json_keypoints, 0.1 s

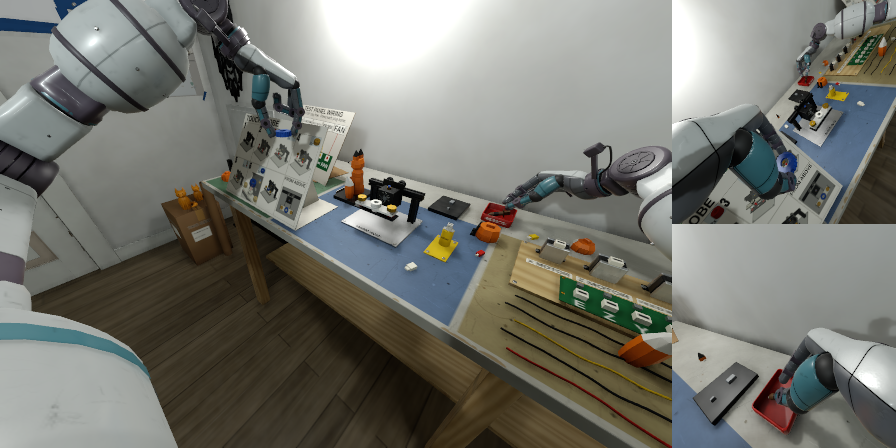R 1048 47 61, -18 62 -76, 96 27 -1, 1, tips 21 43 153, 25 74 155, 9 55 79. L 614 545 272, 1 0 -100, -89 46 0, 20, tips 22 -30 153, 23 -84 155, 9 -56 78. Camera 248 58 380, 63 54 -55, 65 -76 0
{"right": {"points": [1070.2, -27.3, 152.8, 1038.4, 44.3, 61.3, 1058.6, 49.9, 61.1], "thumb": [21.1, 43.5, 153.1], "index": [24.5, 74.3, 155.1], "middle": [8.7, 55.4, 79.0]}, "left": {"points": [613.0, 544.5, 391.9, 596.0, 553.9, 271.8, 631.5, 535.5, 271.9], "thumb": [22.0, -29.8, 152.8], "index": [22.7, -84.2, 154.8], "middle": [8.8, -56.2, 78.1]}}

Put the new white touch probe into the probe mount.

{"right": {"points": [1047.4, -14.6, 187.3, 1013.7, 51.1, 91.5, 1042.8, 58.2, 90.8], "thumb": [21.2, 36.9, 153.1], "index": [23.5, 79.8, 155.1], "middle": [8.7, 53.4, 86.1]}, "left": {"points": [612.4, 544.8, 392.1, 602.3, 550.6, 272.1, 624.0, 539.4, 272.2], "thumb": [23.4, -40.8, 150.8], "index": [24.2, -73.1, 152.5]}}
